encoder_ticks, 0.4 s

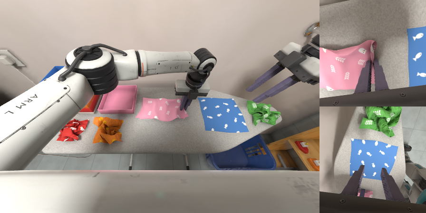R joints 124 74 -119 99 -67 87 -67, 423 -374 1030, 0 25 -97, -100 0 0, 45. L joints 87 -15 -99 58 -89 85 -107, 451 -121 895, 1 6 -100, 0 -100 -6, 9. Torso joints 387. Base. Head 0 55. Camera 141 0 1345, 58 0 -82, 0 -100 0
3463,2893,696,3172,1283,3041,1282,45,3043,1881,924,2713,1033,3011,835,9,387,0,0,2048,2049,2673

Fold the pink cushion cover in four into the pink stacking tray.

3463,2892,696,3171,1284,3041,1281,45,3043,1880,925,2708,1036,3014,833,15,387,0,0,2048,2048,2672
